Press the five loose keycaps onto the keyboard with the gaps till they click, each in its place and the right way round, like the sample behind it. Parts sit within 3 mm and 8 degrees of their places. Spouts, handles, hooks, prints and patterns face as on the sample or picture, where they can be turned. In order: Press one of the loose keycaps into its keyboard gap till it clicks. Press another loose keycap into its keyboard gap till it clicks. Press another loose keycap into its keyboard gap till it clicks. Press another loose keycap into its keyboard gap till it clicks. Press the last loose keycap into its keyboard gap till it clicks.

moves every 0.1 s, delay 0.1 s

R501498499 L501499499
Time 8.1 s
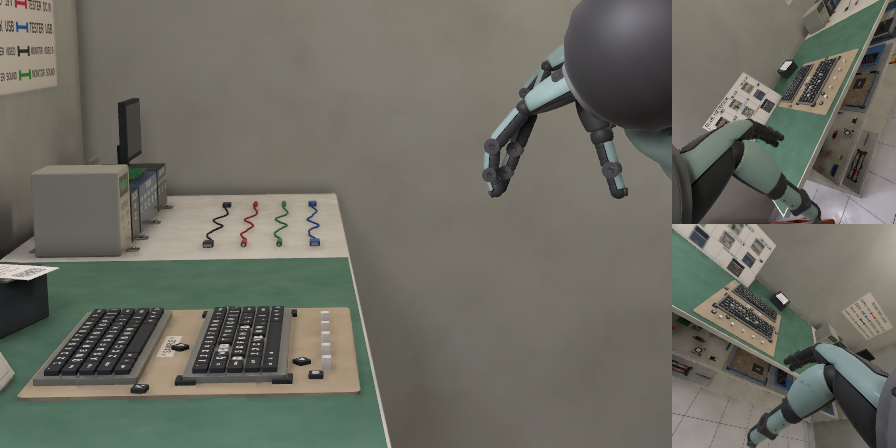C509 R572521572500600500406500535080t513490603i518589604m503590605e647512603 L548527471500600500594500465081t513510603i518411604m503410605e544498394

B504500503
B515500510
B529501518
B541502526
B549503531
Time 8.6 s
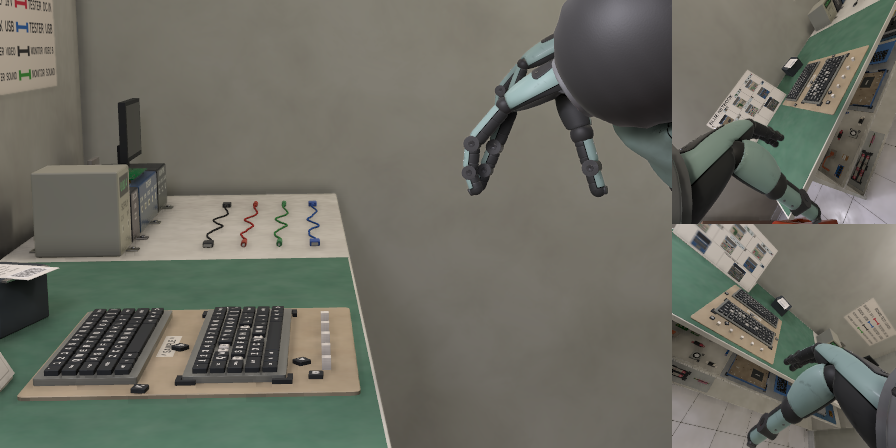C509 R561521571500600500405500531080t513490603i518589604m503590605e637512605 L541527470500600500595500469081t513510603i518411604m503410605e540498393

B553503533
B551503532
B544502529
B534501523
B521501514
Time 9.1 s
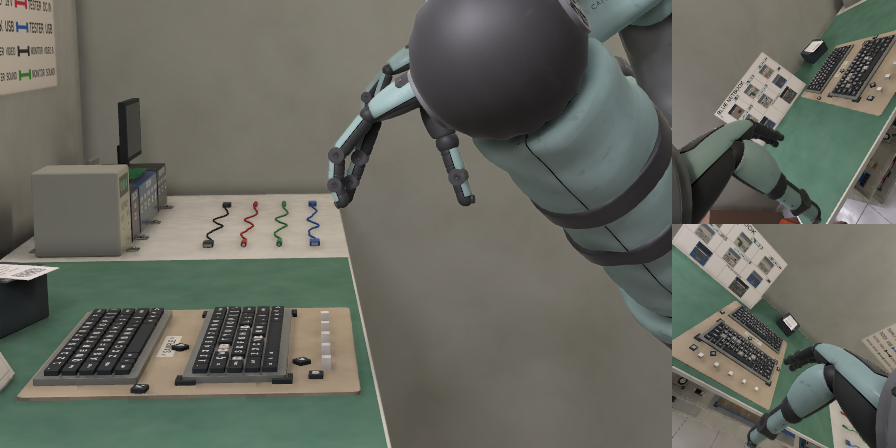C509 R522521568501600500402501520080t513490603i518589604m503590605e595512609 L513528464501600500598499480081t513510603i518411604m503410605e524498388

hold
hold
hold
hold
hold
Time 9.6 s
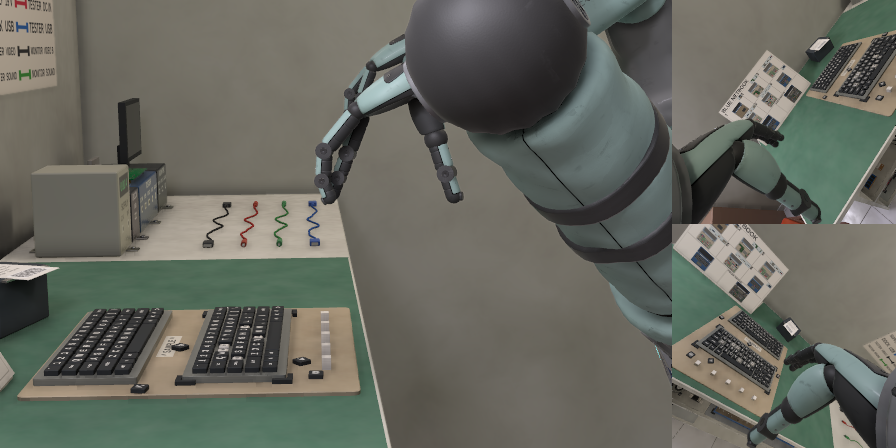C509 R519520566500600500402500518080t513490603i518589604m503590605e587512610 L512527463500600500598500482081t513510603i518411604m503410605e521497387

hold
hold
hold
hold
hold
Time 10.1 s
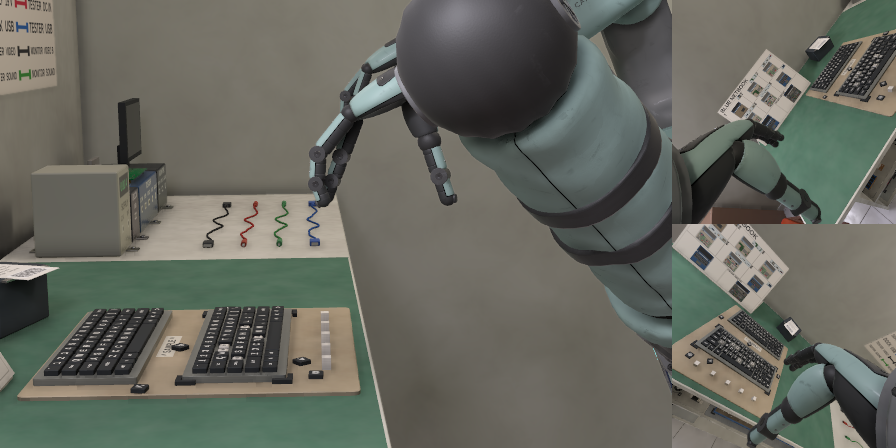C509 R518521566500600500402500518080t513490603i518589604m503590605e586512610 L511527463500600500598500482081t513510603i518411604m503410605e521498387

hold
Ri499500500m500492500
Ri497500500m500471494
Ri496500500m501453476
Ri496500500m502457463
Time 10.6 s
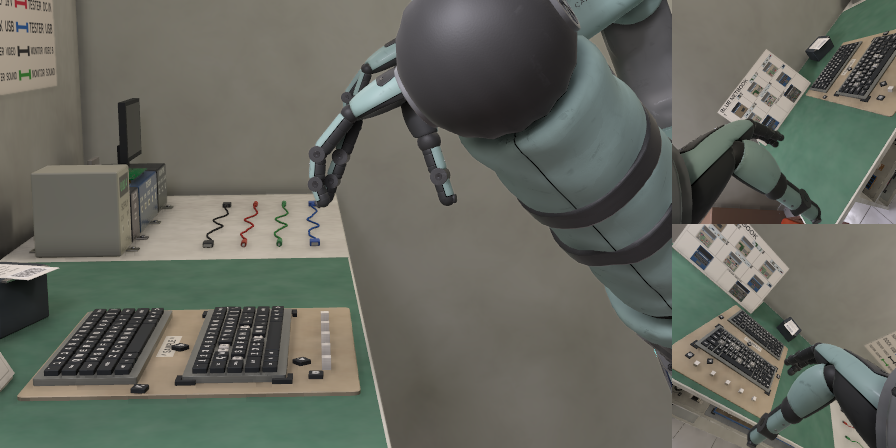C509 R518521566500600500402500518078t513490603i516589604m503572603e586512610 L511527463500600500598500482081t513510603i518411604m503410605e521498387

Rm502475466
hold
Rm500498493
Rm500499495
R501498499500499500500t500503501i500496501
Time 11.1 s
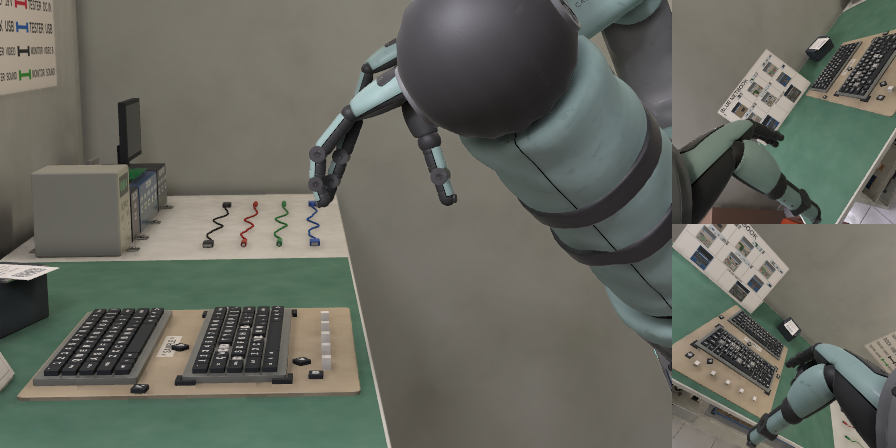C509 R518521566500600500402500518060t513489603i513588604m505537566e586512610 L511527463500600500598500482081t513510603i518411604m503410605e521498387

R499499497500496500500t500508501i500491498
R496502495500490501500t500511497i500488493
R492510490500481501500t500511493i500490490
R488520486500473500500t500511487i500491487
R485528485500468500500t500510489i500491492
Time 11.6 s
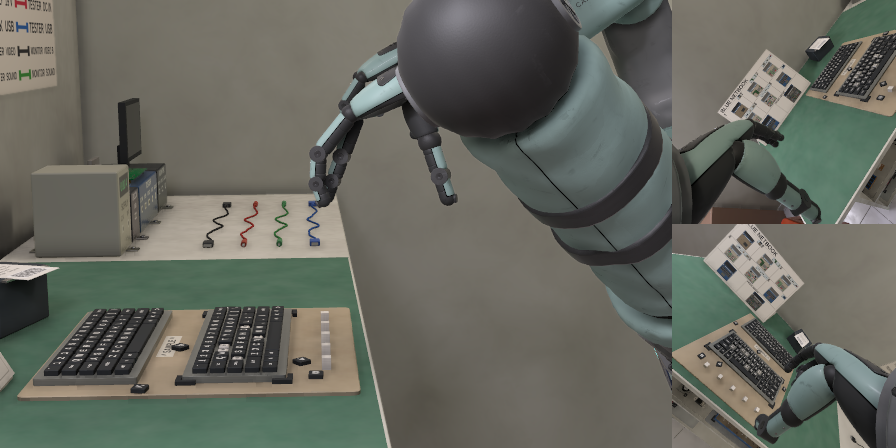C509 R515525563500600500400500496040t513502600i513573598m505537562e586513610 L511527463500600500598500482081t513510603i518411604m503410605e521498387

R484533485500467500500t500512492i500490495
R485534484500467500500t501511497i501490499
R485534483499466501500t501510499i501495500
R484535483499466501500t501504499i501495500
R484536484500467500500
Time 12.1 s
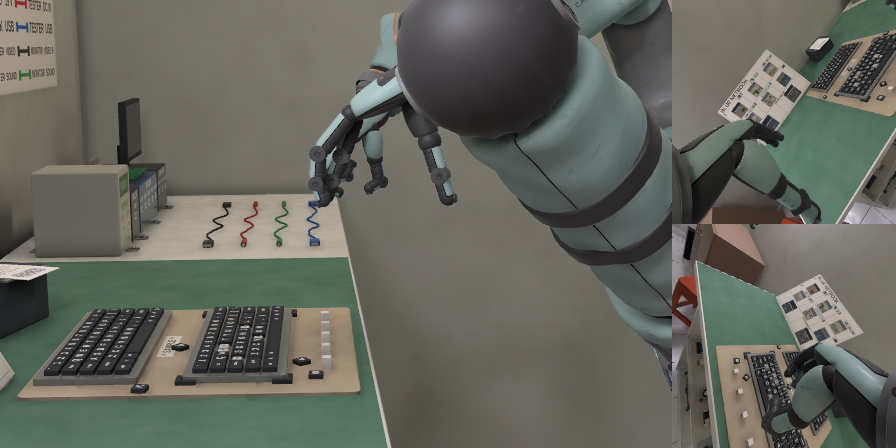C509 R506543555500600500422500438018t514518591i514560592m505537562e582516611 L511527463500600500598500482081t513510603i518411604m503410605e521498387

R484536484500466500500
R484535484500466500500t500501500i500499500
R485534484500467500500
R485534484500467501500t500503500
R486534484500469501500t500501499i500498499
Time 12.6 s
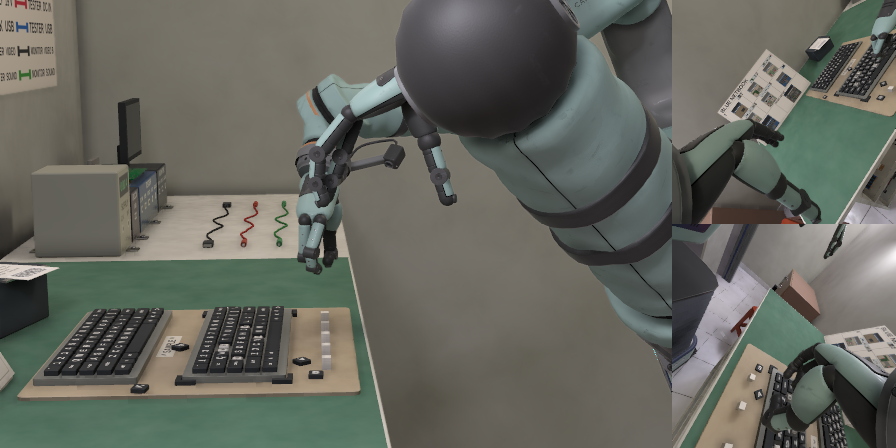C509 R496564546501600500475500403015t514519590i514558592m505536562e564520608 L511527463500600500598500482081t513510603i518411604m503410605e521498387

R488533486500473501500t500499500i499500500
R492528490500480501500t500501500i499500500
R495520494500487501500i500501501
R498511497500494500500e489506494
R501504499e496499497
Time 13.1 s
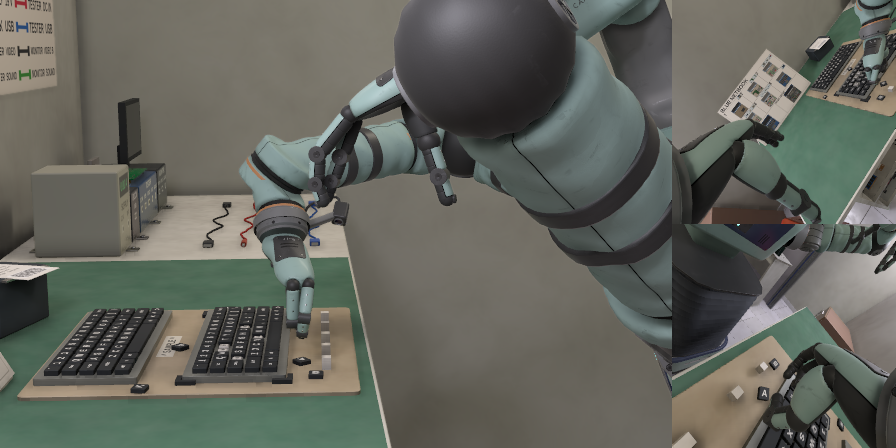C509 R491579541500600500514500401014t514521590i514558592m505536562e547529603 L511527463500600500598500482081t513510603i518411604m503410605e521498387

R501500500e499499499
Re498502499
hold
hold
hold
hold
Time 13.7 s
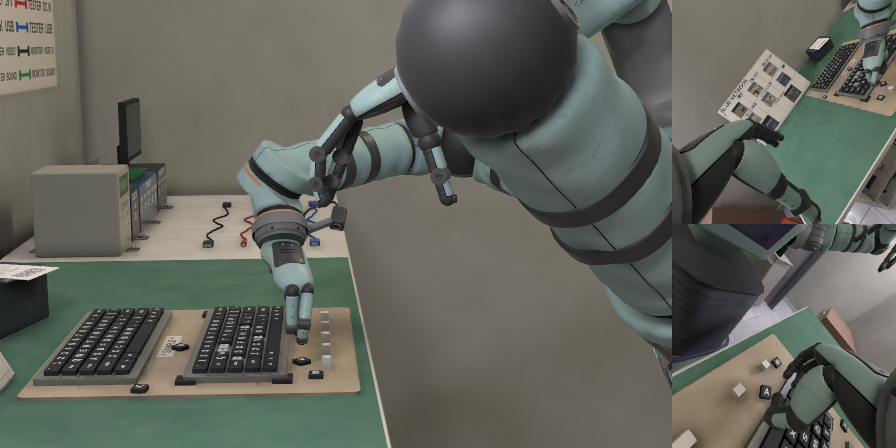C509 R491580541501600500514500401013t514521590i514558592m505536562e546529602 L511527463500600500598500482081t513510603i518411604m503410605e521497387

hold
R502497499
R502496499
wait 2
R502504500
R502508500500499501500
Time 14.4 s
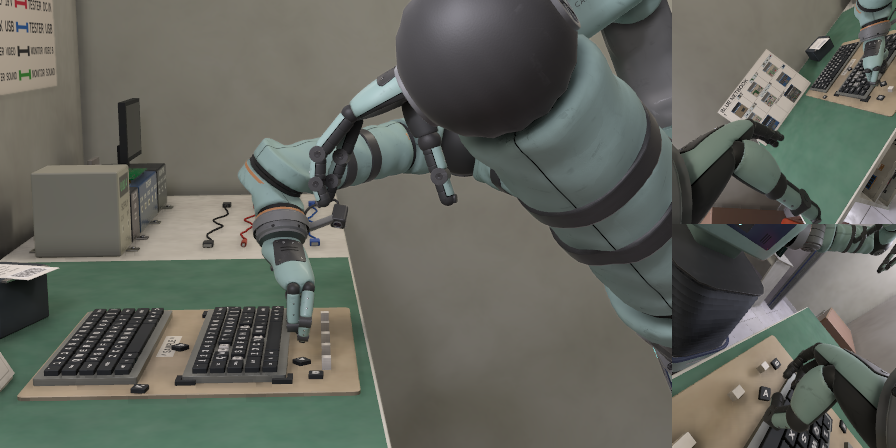C509 R491580541501600500514500401013t514521590i514558592m505536562e546529602 L511527463500600500598500482081t513510603i518411604m503410605e521497387

R501510500
R501511500500500500500
R501509500
R501506499t500502500i500497499
R501503499t501505500i501494499
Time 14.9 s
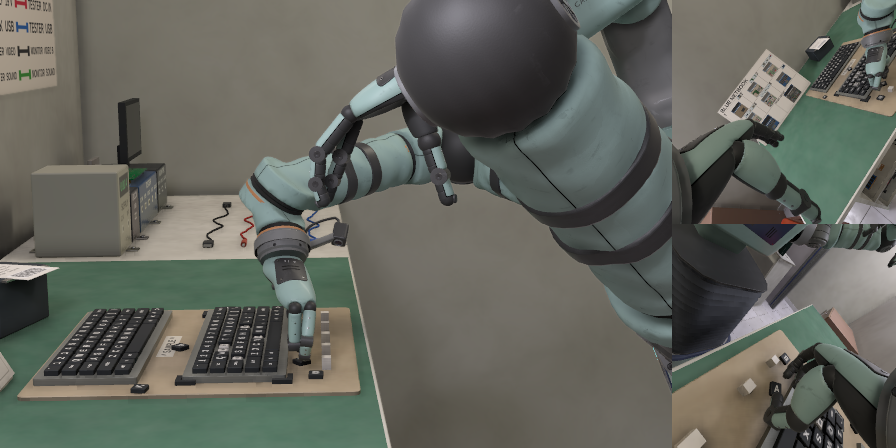C509 R491586541500600500515500401013t514521590i514558592m505536562e546532602 L511527463500600500598500482081t513510603i518411604m503410605e521498387

R501501500
Ri500495500
Rt500502500i500496500
Ri500496500
Rt499497500i500499500
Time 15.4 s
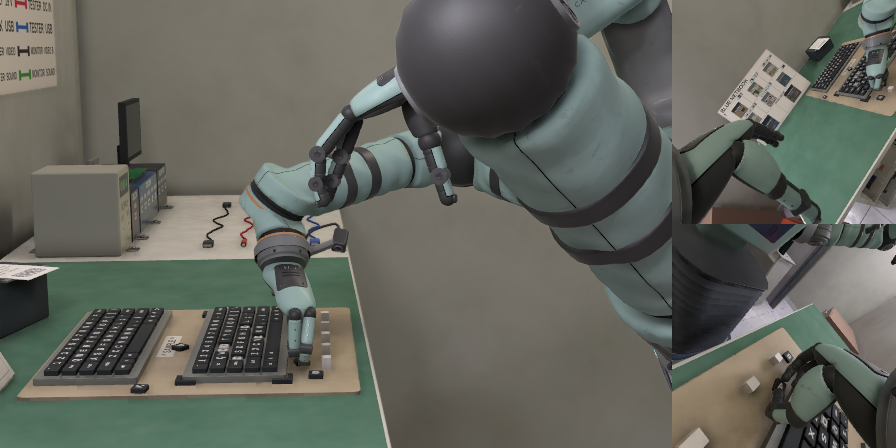C509 R491587541500600500515500401005t515526590i515552592m505536562e545532602 L511527463500600500598500482081t513510603i518411604m503410605e521497387

Rt500500499i501498499m500500499
Rm500500497
R501499499t500503499i500497499
Ri500497499m500500497
Rm500500497
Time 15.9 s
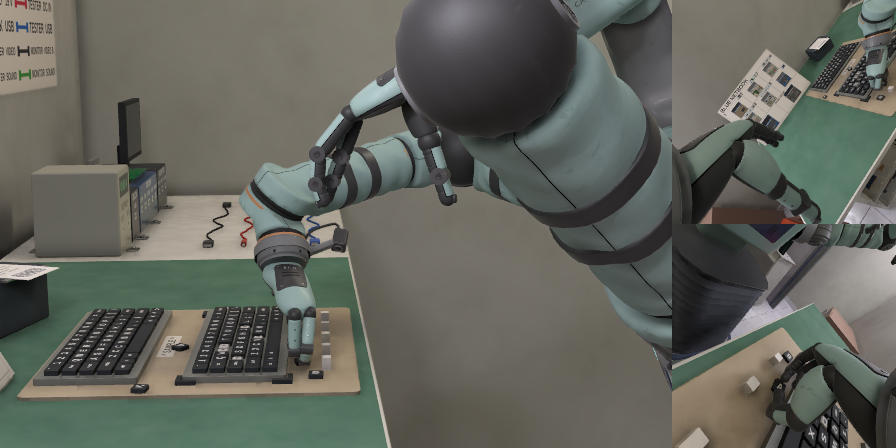C509 R491587541500600500515500401005t515525590i516550591m505536560e545532602 L511527463500600500598500482081t513510603i518411604m503410605e521498387

hold
R501498500m500500498
R501495500m500501498
R501490500
R501482499
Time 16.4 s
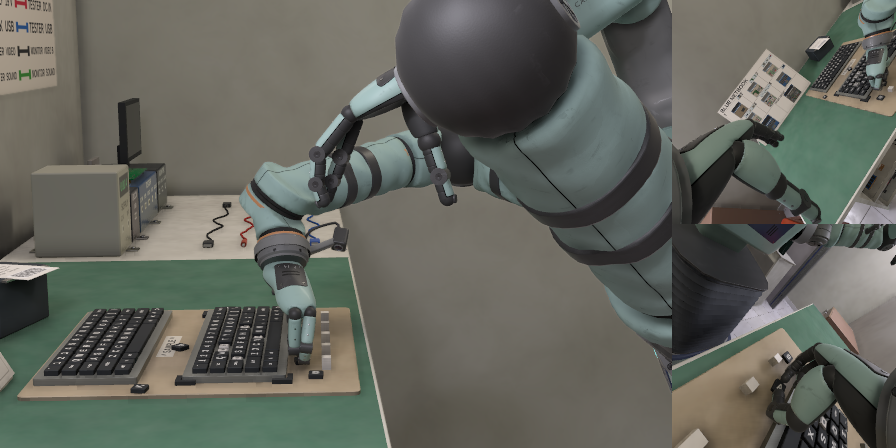C509 R491586541500600500515500401005t514525590i515550591m505537557e545532602 L511527463500600500598500482081t513510603i518411604m503410605e521498387

R501477499500501500500
R499483499500505500500
R497492499500511500500
R493497499500521500500e505494502
R490498498500529500500e508491503
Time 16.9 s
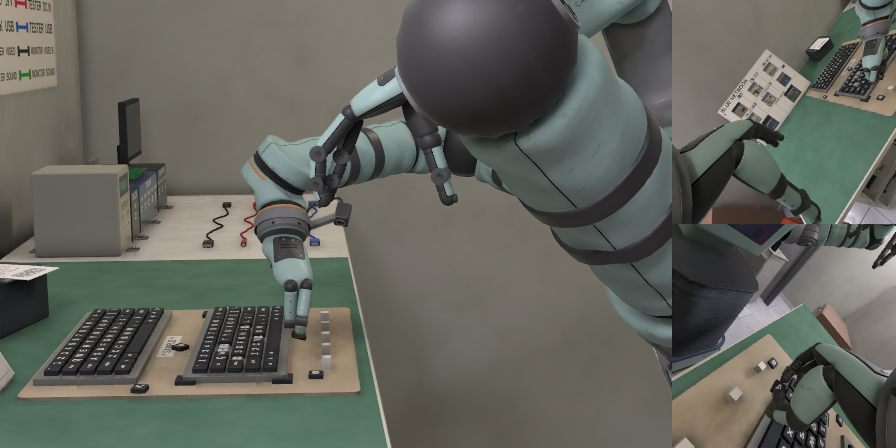C509 R490579541500600500506500400005t514525590i515550591m505537556e547529603 L511527463500600500598500482081t513510603i518411604m503410605e521497387

R489498497500533500500
R489498497500534501500
R489498498500533501500
R489498497500533501500
R489498497500534500500
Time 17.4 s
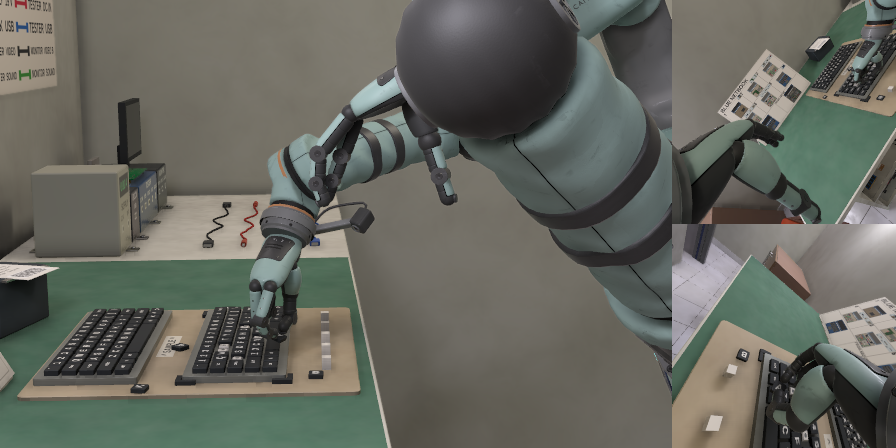C509 R484579540500600500448500415005t514525590i515550591m505537556e552523604 L511527463500600500598500482081t513510603i518411604m503410605e521498387

R489498497500534500500e494484490
R489498497500534501500e491482487
R489498497500534501500
R489499498500532500500
R490500498500530500500
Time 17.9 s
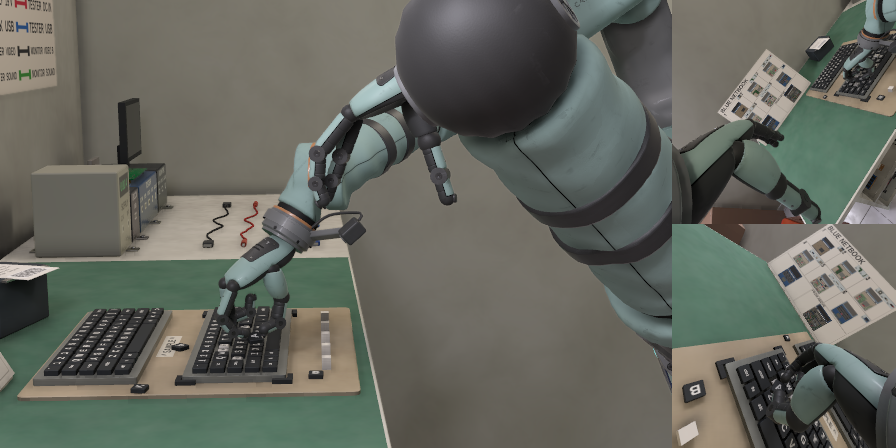C509 R477579538500600500407500463005t514525590i515550591m505537556e549514599 L511527463500600500598500482081t513510603i518411604m503410605e521497387

R492502498501523501500
R495504499501515501500
R499504500500508500500
R501502500
hold
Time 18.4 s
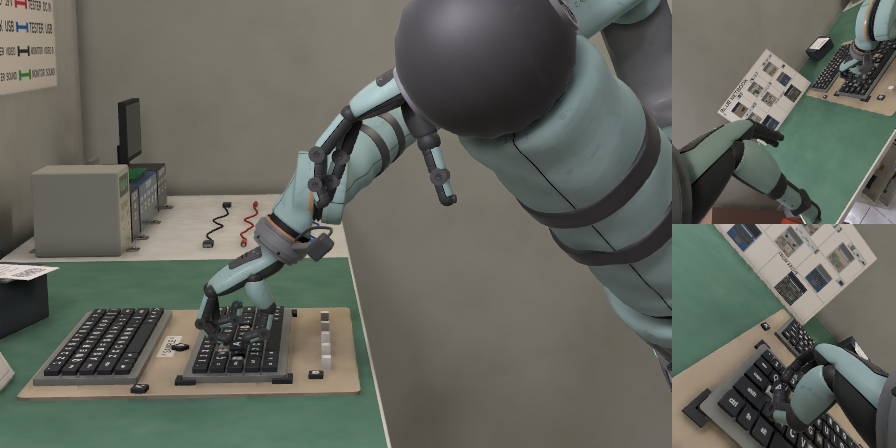C509 R473581538500600500400500499005t514525590i515550591m505537556e542512593 L511527463500600500598500482081t513510603i518411604m503410605e521497387

R501499500
hold
hold
R501501500500502500500t500504498i501496498
R501504500500503500500t500507497i501493497
R501504500500503500500t501508497i502492497m500500498
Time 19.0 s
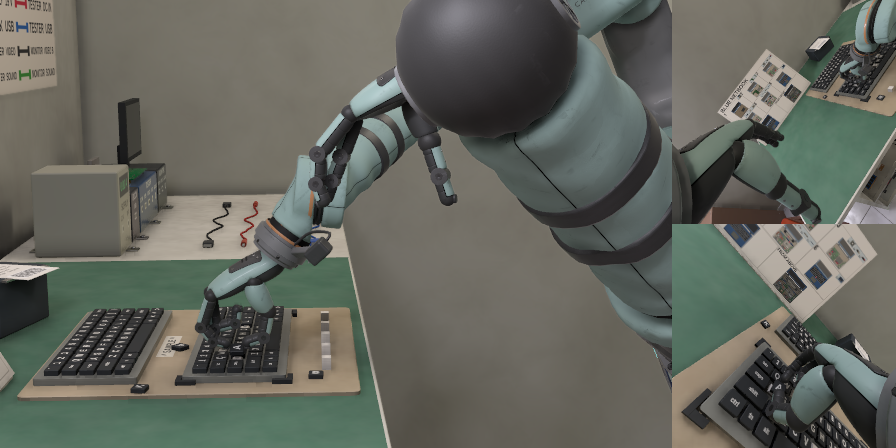C509 R473582538500600500400500501005t514526590i515550591m505537556e542512592 L511527463500600500598500482081t513510603i518411604m503410605e521497387

R501503500
R501502500m500500498
R501501500t500506497i500494497
Rt500502499i499498499m500500501
Rt500499500i500501500
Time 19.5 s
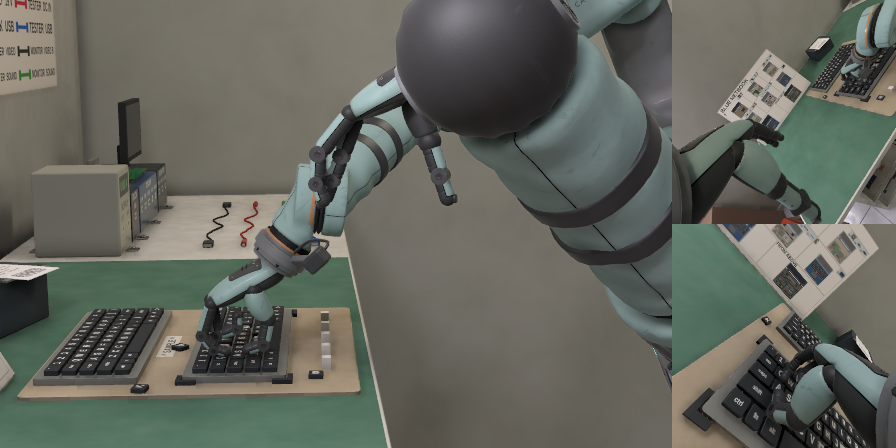C509 R473584538500600500400500503005t514526590i516549592m505537553e541513592 L511527463500600500598500482081t513510603i518411604m503410605e521497387

Rt500498500i500502500
Rt500497500i500503500
hold
Rt500500499i500503500
Rt500501500
Ri500502500
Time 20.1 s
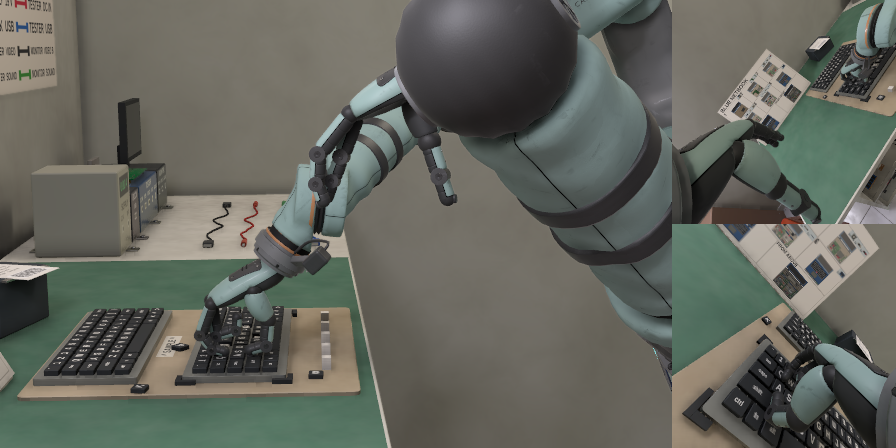C509 R473584538500600500400500503009t514523590i516552592m505537555e541513592 L511527463500600500598500482081t513510603i518411604m503410605e521498387

R501498500
R501497500t501502500i499498500m500499508
R501496499t500505500i499496500
R502496499i499495500
Rt500504500i500495500
Ri500495500
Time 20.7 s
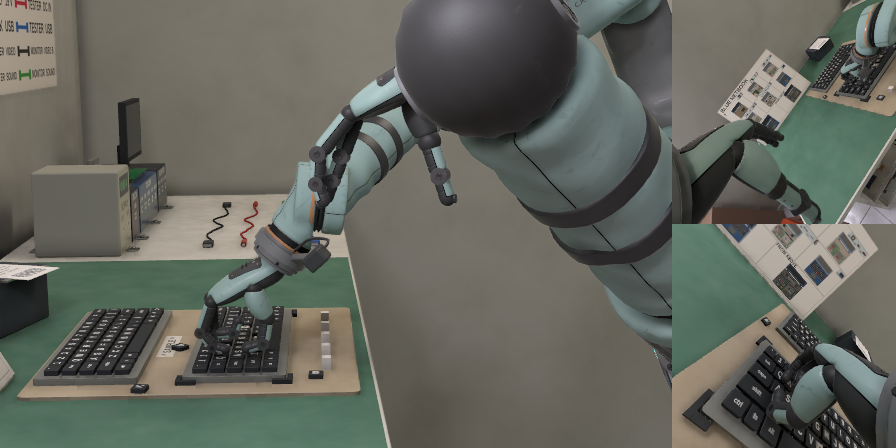C509 R473583538500600500400500503003t514527590i515550592m505536562e541513592 L511527463500600500598500482081t513510603i518411604m503410605e521497387

R501500500i501495500
R501502500t500503500i500495500
R501506500t500503500i500496499
R501509500t500504500
R502512500t500504500i500499500
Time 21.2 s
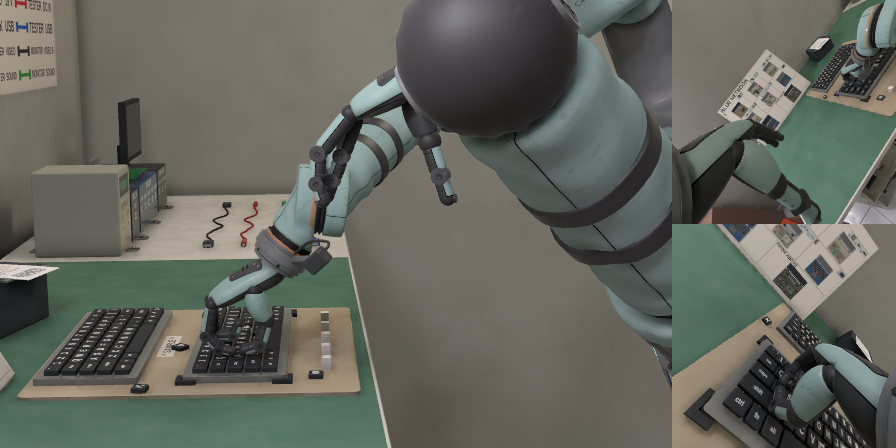C509 R473584538500600500400500503000t514531590i516543591m505536562e541513592 L511527463500600500598500482081t513510603i518411604m503410605e521497387

R501514500
R501515501
hold
hold
hold
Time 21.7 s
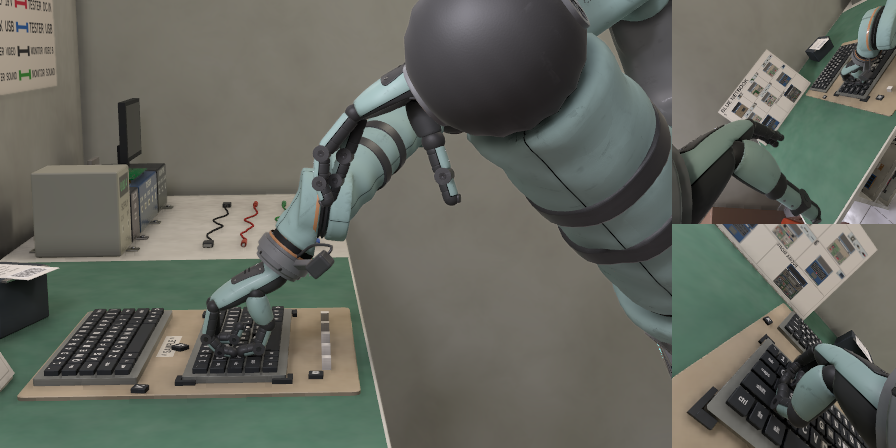C509 R473585538499600500400499503000t514533588i516544589m505536563e540514592 L512527463500600500598500482081t513510603i518411604m503410605e521498387

R501499501t501497502i500502502
R499486500t501499501i500501501e503490497
R494483495500501500500t500497501i499503501
R489485488500503501500t500494501i499507501
R478490479500504501500t500491502i498511501
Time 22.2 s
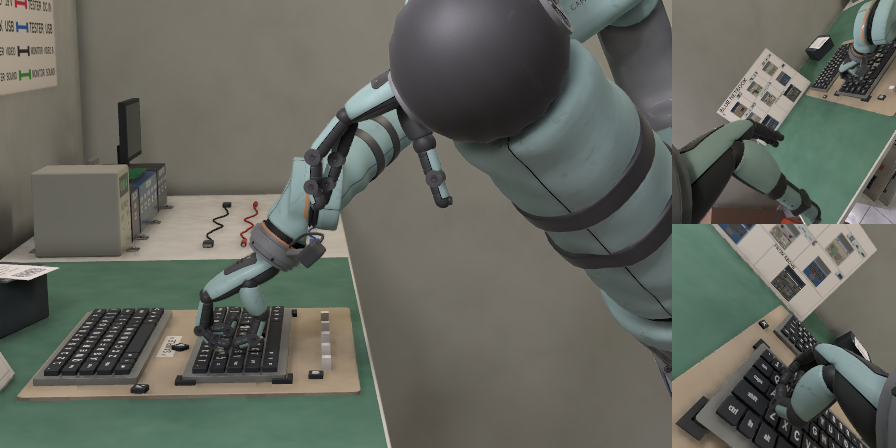C509 R471582537501600500400501504000t515532590i516545591m505536563e541512591 L510528463501600500598499482081t513510603i518411604m503410605e521498387

R466494472500505500500
R461498470500506500500t500495500
R464499471500506501500t500498499
R474500478500505501500
R484501486500503501500
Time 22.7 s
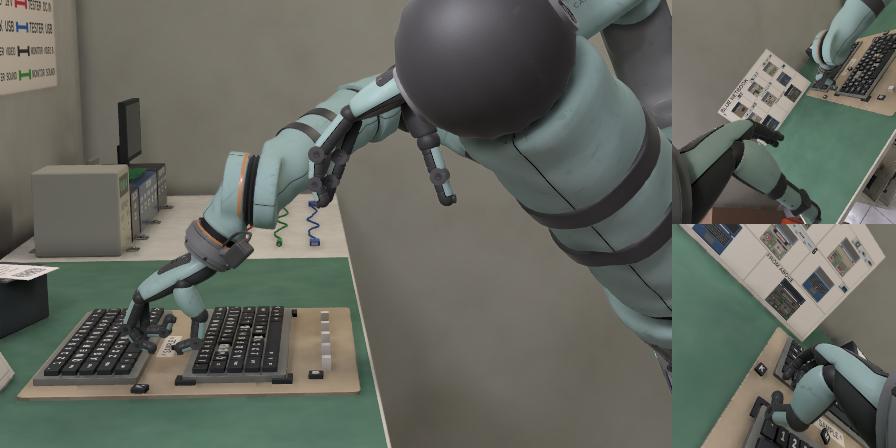C509 R454579523501600500401501514010t514523591i514556592m505537563e527512573 L511527463500600500598500482081t513510603i518411604m503410605e521498387

R492501494
hold
R500500500
hold
hold
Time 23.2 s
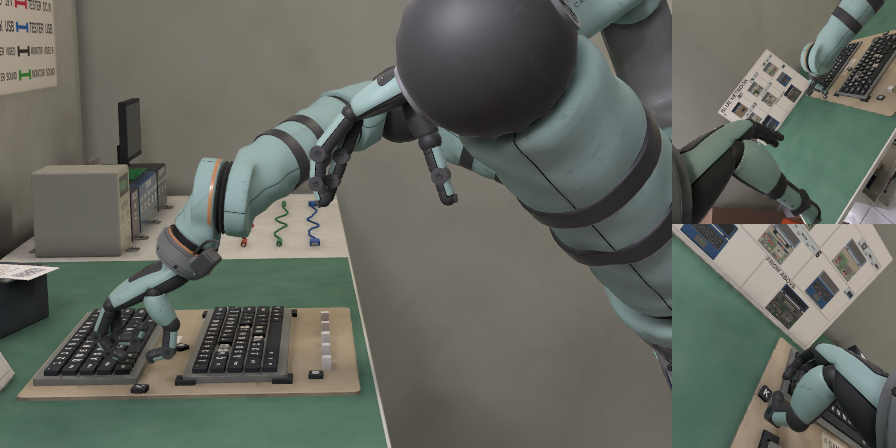C509 R449580520500600500401500516010t514523590i514556592m505537563e523514567 L511527463500600500598500482081t513510603i518411604m503410605e521497387

hold
hold
hold
R502499501
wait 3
R501503500
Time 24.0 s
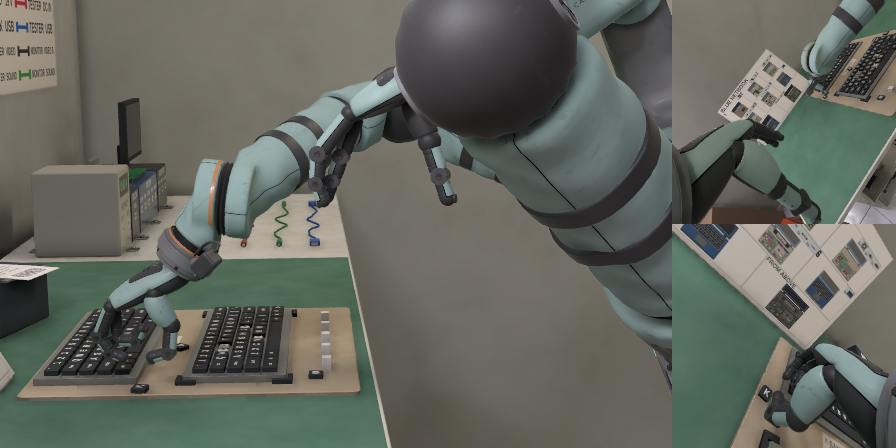C509 R449580520500600500401500516010t514523590i514556592m505537563e523514567 L511527463500600500598500482081t513510603i518411604m503410605e521497387

R502508500
R502511501
R502511501500499500500
R502508500
R501506500t500503500i500497500
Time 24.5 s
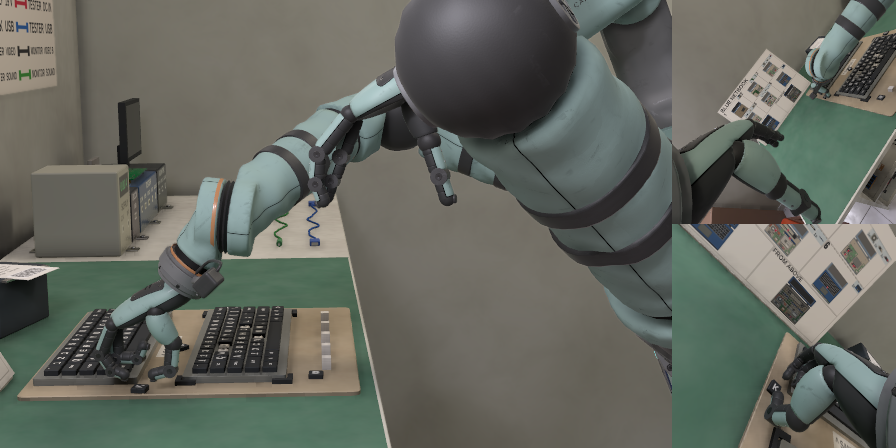C509 R449585520500600500401500516010t514523590i514556592m505537563e522517568 L511527463500600500598500482081t513510603i518411604m503410605e521498387

R501504500t500505500i501495500
hold
R501500501i501495500
Rt500500501
R501499500t500499499i500498499m500500499
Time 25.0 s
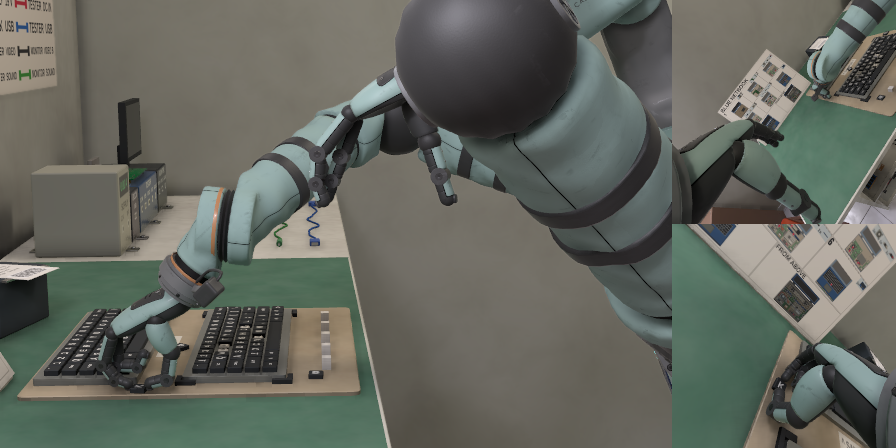C509 R449587520500600500401500515004t514527591i515551592m505536563e522518568 L511527463500600500598500482081t513510603i518411604m503410605e521497387

Rt500500499i500497498m500500497
Rt500502498i500496498
Rt501503499m500500497
R502498501m500500497
R502495501e499497496
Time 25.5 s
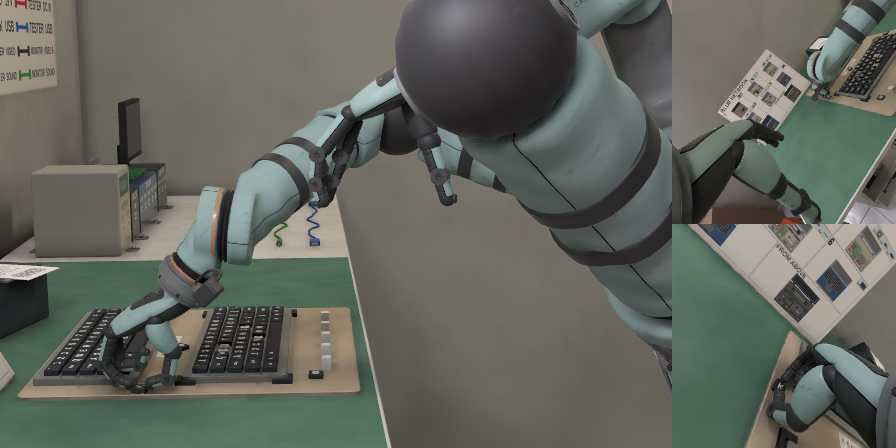C509 R449587520500600500401500515005t515526590i515550592m505537559e522518567 L511527463500600500598500482081t513510603i518411604m503410605e521498387

R501490500m500500497e500495496
R501482500
R502477502
R505483508
R509492517500499500500
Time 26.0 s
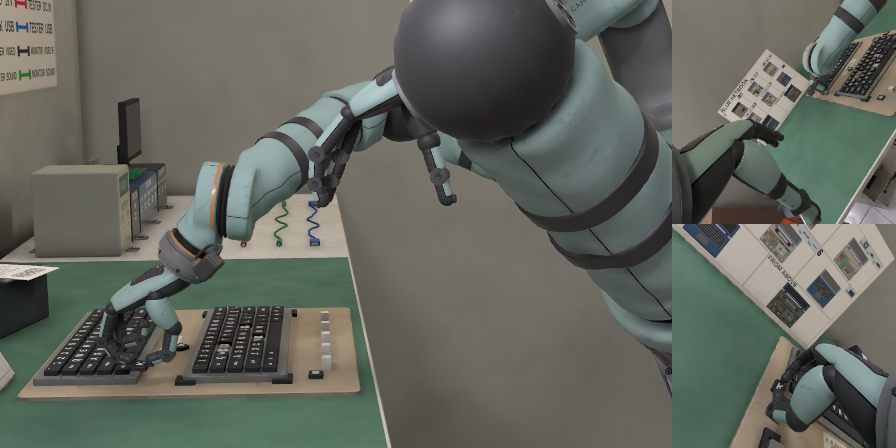C509 R450580520500600500401500515005t515525590i515550592m505537556e523514568 L511527463500600500598500482081t513510603i518411604m503410605e521498387

R515497532500497500500
R520498545500496500500
R523499551500495500500
R524499551500495500500e532502540
R524498551500495499500
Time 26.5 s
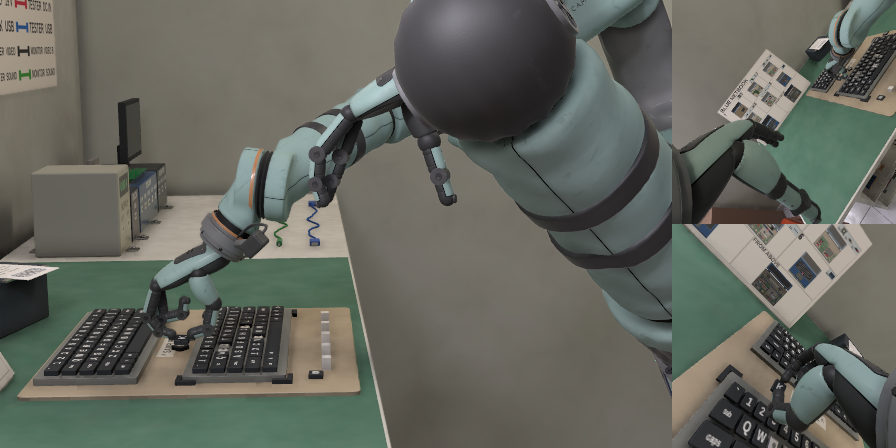C509 R459579542499600500400499509005t515525590i515550592m505537556e535514586 L511527463500600500598500482081t513510603i518411604m503410605e521498387

R524498550500495499500
R522500548501496499500
R519500544501496500500
R515502533500497500500
R511503521
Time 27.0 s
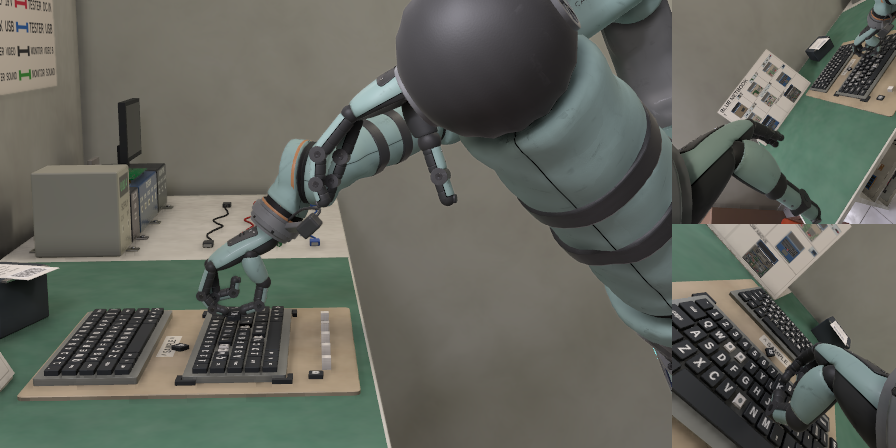C509 R471580567499600500400499500005t515525590i515550592m505537556e555517604 L511527463500600500598500482081t513510603i518411604m503410605e521498387

R506504510500499499500
R502503502
hold
hold
hold
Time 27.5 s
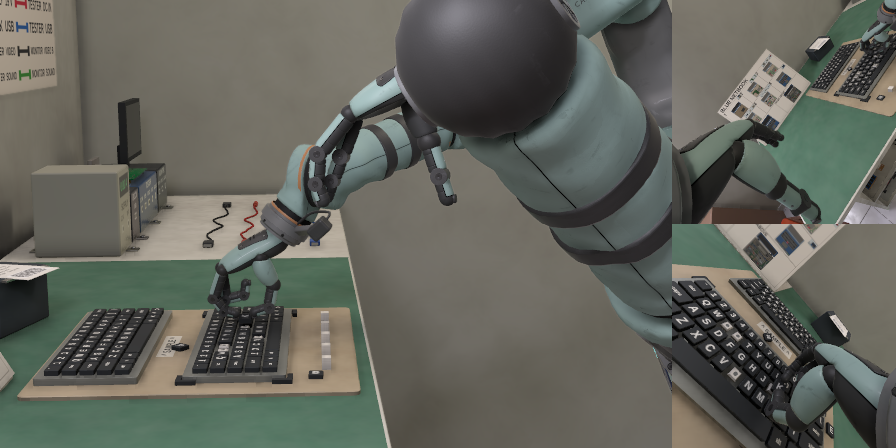C509 R473582571500600500400500499005t515525590i515550592m505537556e560519606 L511527463500600500598500482081t513510603i518411604m503410605e521498387

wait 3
R500498498
hold
R501498499
hold
hold
R501500500500502500500t500506497i501496498
R501503500500503500500t500508496i501493497m500501499
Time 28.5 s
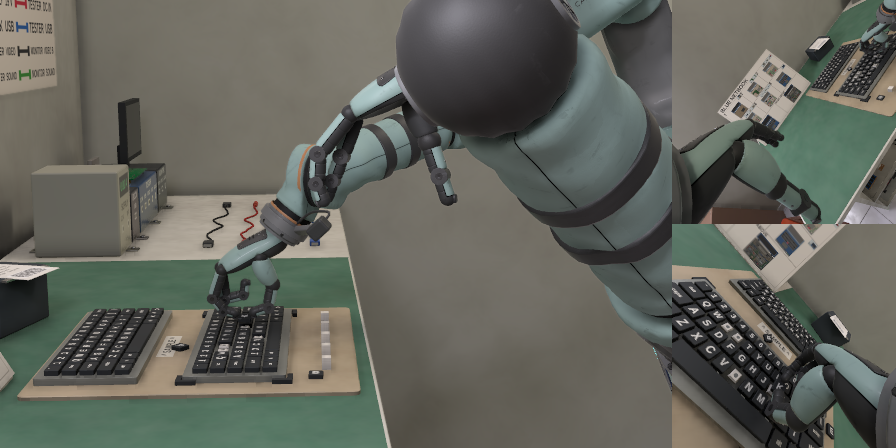C509 R473581571500600500400500499005t515525590i515550592m505537556e559519606 L511527463500600500598500482081t513510603i518411604m503410605e521497387

R501503500501503500500m500501498
R501503500t500509496
R501502499t501509496i502492496m500500498
R501501499t501507497i501494497m500500499
Rt500502499i500498499m500500501
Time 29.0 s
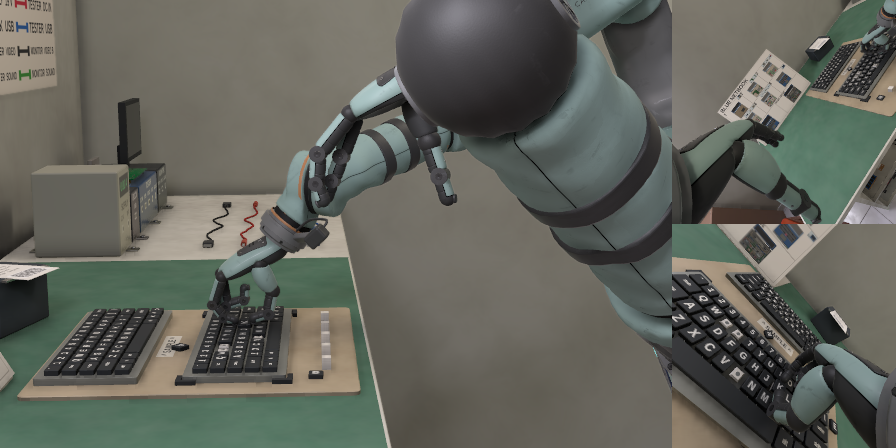C509 R473584571500600500400500503005t514526590i515550592m505538554e559519606 L511527463500600500598500482081t513510603i518411604m503410605e521498387

R501499500t500499500i499500500m500500501
Rt500498500i500502500
Rt500497500i500503500
hold
Rt501500500
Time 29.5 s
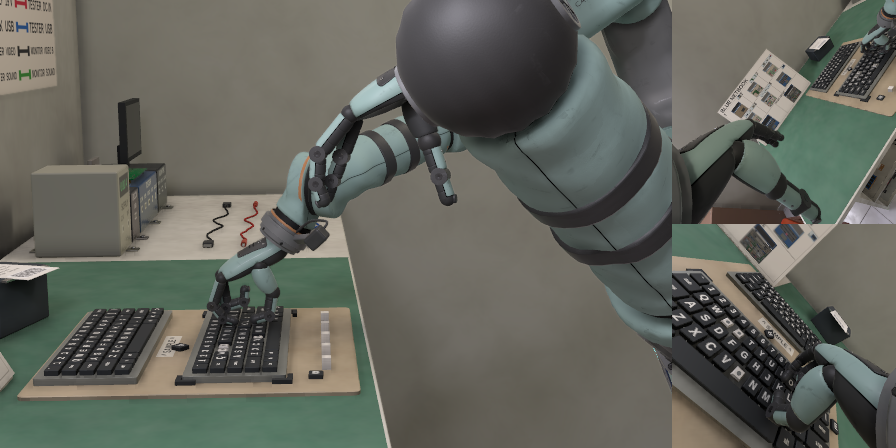C509 R473584571500600500400500503007t514524590i515551592m505537554e559519606 L511527463500600500598500482081t513510603i518411604m503410605e521498387

R501497499t500501500i499502500
R501496499t501502500i500498500m500499508
R501496499t500505500i500495500
R502496500
Rt500504500i501495500
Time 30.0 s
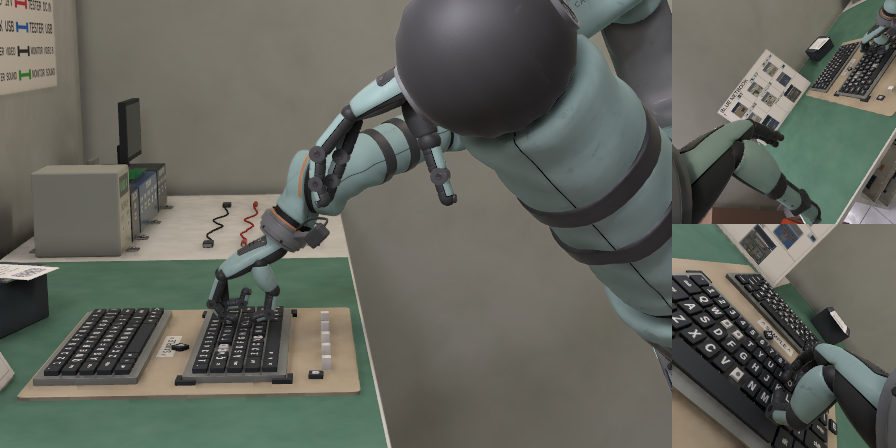C509 R473583571500600500400500503004t515526590i515550592m505536561e559519606 L511527463500600500598500482081t513510603i518411604m503410605e521498387

Ri501495500
R501500499t500502500i501495500
R501503499t500503500i500495499
R501506499t500504500
R501508499t500504500
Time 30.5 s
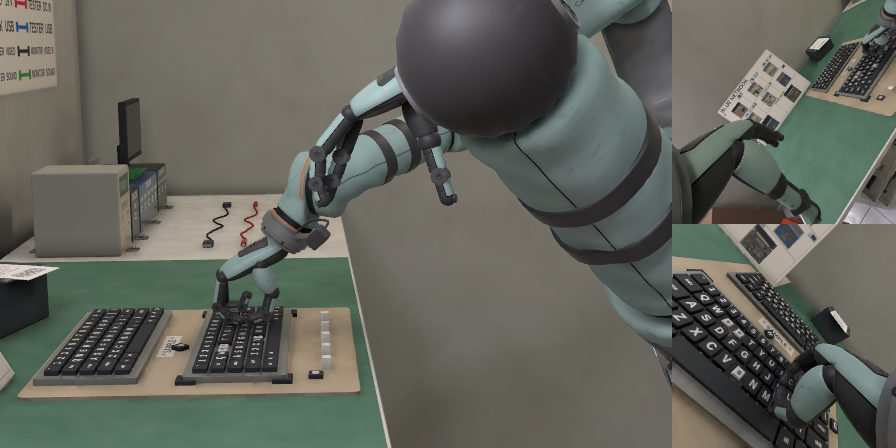C509 R473584571500600500400500503000t515530590i516543591m505536562e559519606 L511527463500600500598500482081t513510603i518411604m503410605e521498387

R501511500t500504500
R501514500
hold
hold
R500513501500500499500i500499502
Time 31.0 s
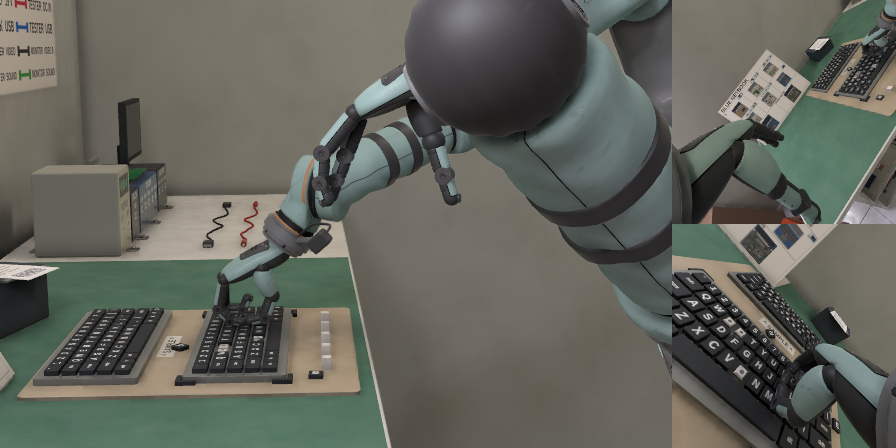C509 R473585571499600500400499503000t514533589i516543590m505536562e558520606 L512527463500600500598500482081t513510603i518411604m503410605e521498387

hold
Rt501498502i500502502
R501511501t501502500i500499500m500500499
R501499501t502507497i501494497m500500497e500495498
R500486502t502510496i502492496m500500498
R499481508t501505498i500497498
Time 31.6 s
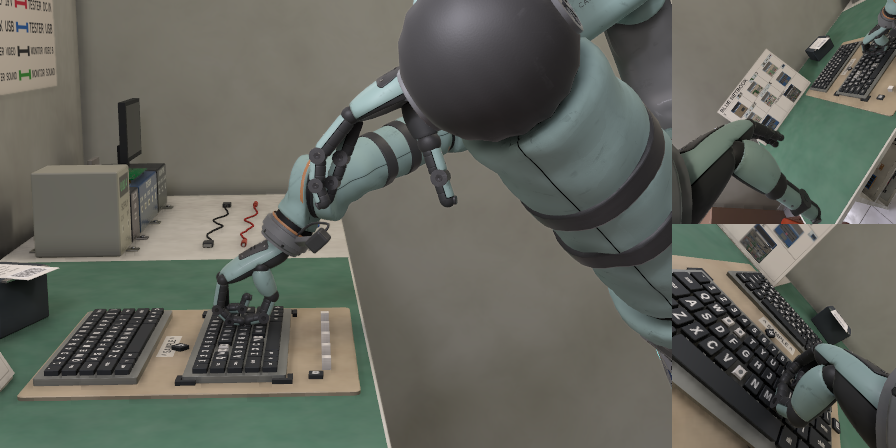C509 R472584571500600500400500503000t515534588i517542589m505537561e558519606 L511528463501600500598499482081t513510603i518411604m503410605e520498387

R499484518t500496501i499506501m500500501
R495491534t500490503i498513502m500500502
R489495547t500489502i498513502
R487498551
R488499547
